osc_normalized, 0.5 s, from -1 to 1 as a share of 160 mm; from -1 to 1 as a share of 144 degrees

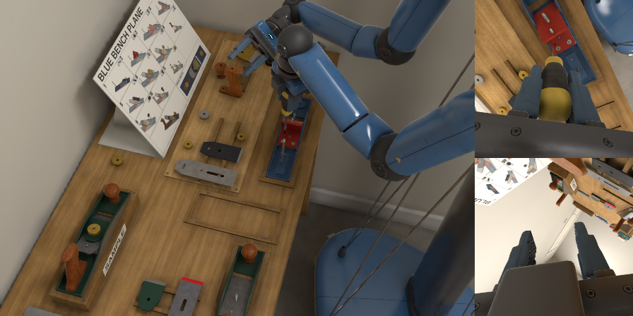R 516 -303 171, 64 73 -25, -66 35 -66, 50. L 389 -159 192, 0 -16 -99, -58 81 -13, 30. Base. Camera 456 839 1269, 4 -60 -80, -100 -6 0

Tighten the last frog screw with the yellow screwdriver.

[0.011, 0.141, 0.009, 0.000, 0.000, 0.000, -0.05, 0.472, 0.100, -0.062, -0.145, 0.103, 0.331, 0.98, 0.000, 0.000, 0.000]
